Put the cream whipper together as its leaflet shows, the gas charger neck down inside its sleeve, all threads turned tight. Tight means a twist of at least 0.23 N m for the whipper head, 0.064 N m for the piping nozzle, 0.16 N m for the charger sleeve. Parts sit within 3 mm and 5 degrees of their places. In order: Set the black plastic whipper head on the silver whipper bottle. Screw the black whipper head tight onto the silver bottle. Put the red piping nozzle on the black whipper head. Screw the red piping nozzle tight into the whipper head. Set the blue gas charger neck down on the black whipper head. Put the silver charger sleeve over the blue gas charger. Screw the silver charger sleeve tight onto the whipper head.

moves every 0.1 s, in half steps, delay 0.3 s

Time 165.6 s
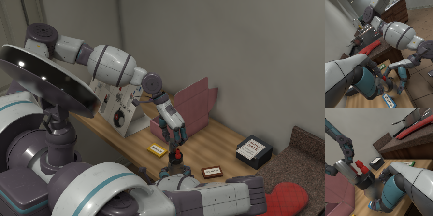C537 R500809541510538592599500490059t521516653i530596655m506596654e552739446 L497773546500600501429500571023t522463653i534420654m509421654e377674578

L503502501501606504500e611512492
L500502500501608504500
L500500500503608505500e611496482
L500502500503608505500e605490480
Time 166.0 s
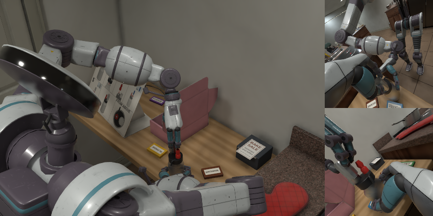C537 R500809541510538592599500490059t521516653i530596654m506596654e552739446 L497773546502600500490501600023t521463653i534420654m509421654e391682579

L502500499503608505500e600474476
L500500500503606505500e589470474
L501500502503580505500
L499500503505540504500
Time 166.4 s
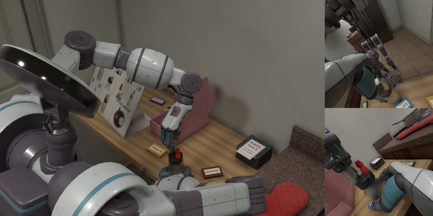C537 R500809541510538592599499490059t521516653i530596655m506596654e552739446 L497773545502600499562500578023t521463653i534420654m509420654e412682576

L497500502
hold
Lt500488497m500505499
Lt500494499i500503499m500502499
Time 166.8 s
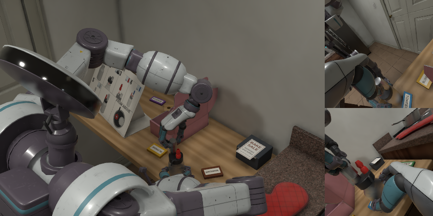C537 R501809541510538592599500490059t521516653i530596655m506596654e552739446 L498773545501600499591500542023t521463653i534420654m509420654e424678572

L500500500500502500500t500501500i500499500m500500499
Lm500499500
Lm500499500
L498492501500474500500t500500499i500499500m500499500e488496503
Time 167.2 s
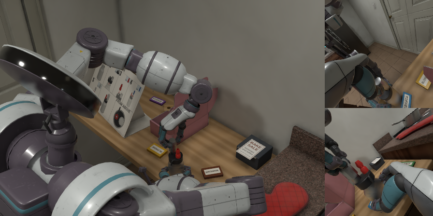C537 R500809542510538592599499490059t521516653i530596655m506596654e552739446 L498773546500600500591500542024t521464653i534419654m509420654e424678572

L498480501500430500500t500501500i500498500m500498500e459496514
L498474501500402500500t500503500i500496500m500496500e431498520
L496478501499392498500t500503500i500496500m500496500e414502522
L497486502498392497500e403500520
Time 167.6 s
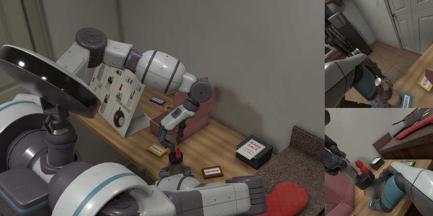C537 R501809541510538592599500490059t521516653i530596655m506596654e552739446 L497772546500600500585500553028t521467653i534418654m509419654e423678572

L497494502498392497500e394500519
L497500499498392497500m500499500
L499500498498392497500t500501500e389492510
L498498501499394496500
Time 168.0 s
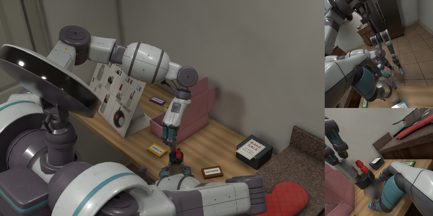C537 R500809542510538592599500490059t522516653i530596655m506596654e552739446 L497768546499600501525499597035t521470653i534414655m509415654e408677576

L498496501499396496500m500499501e403466496
L499496498498406494500
L500496500500422493500e449448489
L499502498499434496500
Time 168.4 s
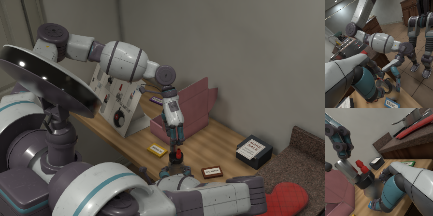C537 R500810542509538592599500490059t522516653i530596655m506596654e552739446 L497768546498600501452498588036t521470653i534414655m509414654e387675578

L502498499501440497500e502414482
L502496499501452497500
L502496499501464497500
L498498501502470499500e535426476
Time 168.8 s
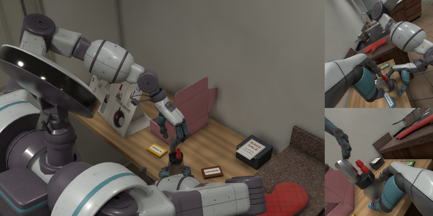C537 R500809542509538592599500490059t522516653i530596655m506596654e552739446 L497768546499600500413499549037t521470653i534414655m509413655e377664576

L498498501502472499500e530442480
L499500498502472499500e509478492
L499500498500470500500
L500500500500470500500e457556519
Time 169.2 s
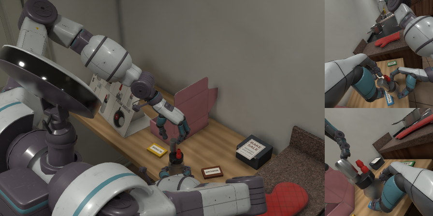C537 R500810542510538592599500490059t522516653i529596655m506596654e552739446 L497768546500600500403500525037t521470653i534414655m509413655e382648572

L500500500502462499500e441598528
L500500500502448499500
L499500503501438497500
L503498501501432497500
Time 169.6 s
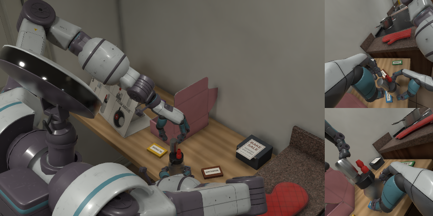C537 R501809541509538592599500490059t522516653i529596655m506596654e552739446 L497768545499600499400499504037t521470653i534414655m509413655e380649572

L502498496502422499500
L502498496502412499500e563526508
L502500499502402499500e593514505
L501500497503398501500e614508500
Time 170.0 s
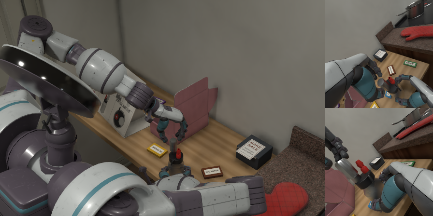C537 R500809542510538592599500490059t522516653i529596655m506596654e552739446 L497768546500600499409499459037t521470653i534414655m509413655e374666576

L502502496503394501500e628512495
Rt503535493m500490499 L502502496502394503500e630508489
L499510496501394504500e627508481
L501516497502394503500e614520478
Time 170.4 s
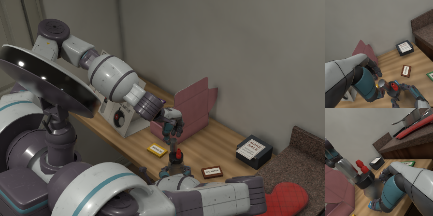C537 R500809542510538592599500490059t522516653i529596655m506596654e552739446 L497768546501600499457499410037t521470653i534414655m509413655e389670578

L501524497502394503500e596538481
L499528496501400504500e585520479
L499518498499436506500t501500501e558496482
L502504499e528486491
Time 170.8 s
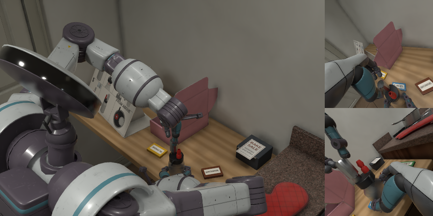C537 R501809542510538592599500490059t522516653i529596655m506595655e552739446 L497770546502600500531499405037t521470653i534414655m509413655e412673575

L498500497499496503500
hold
hold
L504500499500502500500t500497500i500501500m500502500
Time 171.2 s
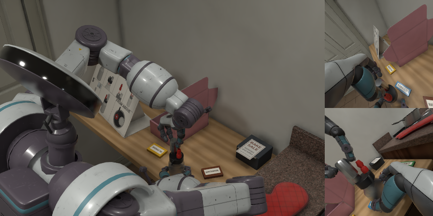C537 R501809542509538592599500490059t522516653i529596655m506596655e552739446 L497773546500600500564500423037t521471654i534414655m509413655e423675572

L506500498t500494500i500505500m500506500
L506500498500502500500t500491500i500508500m500509500
L502500499t500495500i500510500m500510500
Lt500501499i500502500m500506499
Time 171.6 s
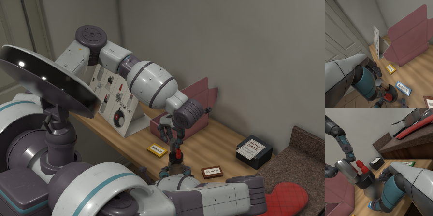C537 R500809542510538592599500490059t522516653i529596655m506596655e552739446 L498773545500600500564500423034t522469654i534414655m509414655e424675572

L498500501498508501500t500494498i499501499m500502498
L500502500498544501500t501486497i499502499m500502498
L500500500500584500500t501482496i499505499m500504498e455468509
L497500499500606500500i499506498m500506498
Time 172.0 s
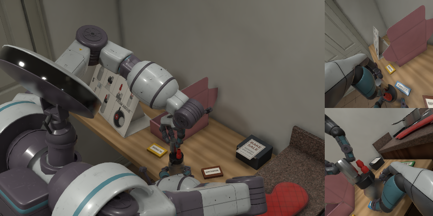C537 R500809541510538592599500490059t522516653i529596655m506596655e552739446 L498773545500600500563500423026t521467654i534421655m509422655e424675572

L497498499500612500500t500487496e412462516
L497500499500614500500i499507498e396468518
L498500501499614498500e380474516
L497500502499614498500e371482513
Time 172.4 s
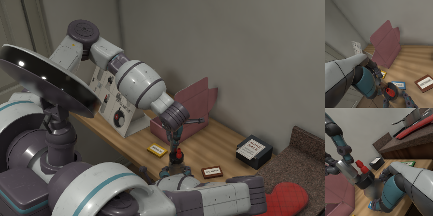C537 R501809542510538592599500490059t522516653i529596655m506596655e552739446 L498773545499600500509500400023t522463653i534419655m509420655e417670573

L496500501499614498500e376484507
L496500501497608499500
Rt502535493m501490498 L498500501497602499500e425466493
L501500502496582498500
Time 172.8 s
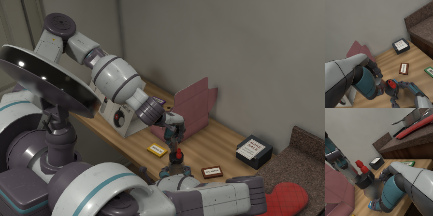C537 R500810541510539592599500490059t522516653i529596655m506596655e552739446 L498773545498600501434499425023t522463653i534420654m509420655e395664576

L501500502496554498500
L501500502497536499500e508462490
L500500500497530499500
L500500500497530499500
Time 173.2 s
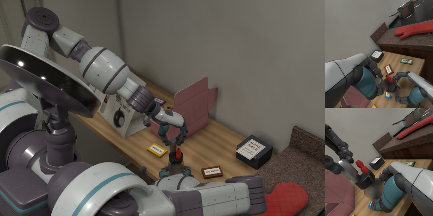C537 R500809542510538592599500490059t521516653i529596655m506596655e552739446 L497773545499600501402499480023t522464653i534420654m509420655e381658575

L500500500498530501500e527462486
L501502502498530501500e517482493
L498502501498530501500e508494497
L498502501500528500500e504500499
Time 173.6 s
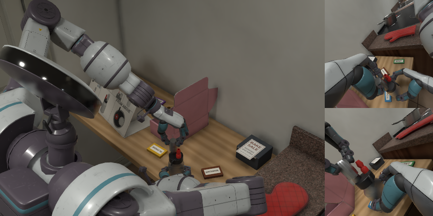C537 R500809541510538592599500490059t521516653i530596655m506596655e552739446 L497773545500600500400500503023t522464653i534420655m509420655e384649573

L500500500500528500500e493522507
L502502499500528500500
L501502497498528501500
L497500499498526501500
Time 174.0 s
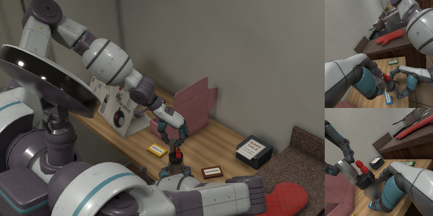C537 R500809542510538592599500490059t521516653i530596655m506596655e552739446 L497773545500600500403500523023t522464653i534420655m509420655e386647572

L498502501498526501500
L500502500500528500500
L502502499500528500500
L501502497498542501500
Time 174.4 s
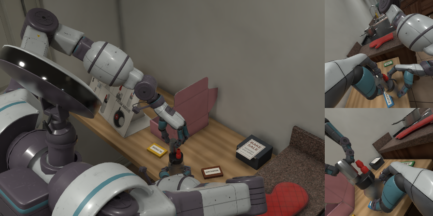C537 R500809541510538592599500490059t521516653i530596655m506596655e552739446 L497773545500600500409500541023t522464653i534420655m509420655e380659575

L500502500498560501500e518562509
L498502501498574501500
L501502502499588503500e564544505
L502504499499602503500e593534502
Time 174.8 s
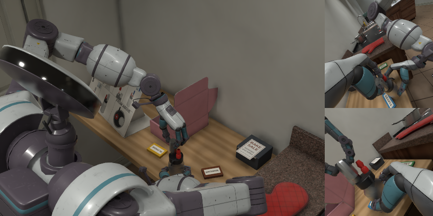C537 R500809541510538592599500490059t521516653i530596655m506596655e552739446 L498773545500600500423500564023t522464653i534420655m509420655e378670577

L503502498499612503500
L503502498501614504500e619512489
L503502501502614503500e621500483
L503500501503614505500
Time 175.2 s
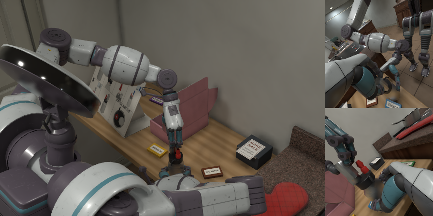C537 R500809542510538592599500490059t521516653i530596655m506596655e552739446 L497773546501600500478501598023t522463653i534420655m509420655e389680579

Rt504535493 L502500499503614505500e607488476
L502500499503612505500e599468471
L502500499503578505500
L500498500505534504500
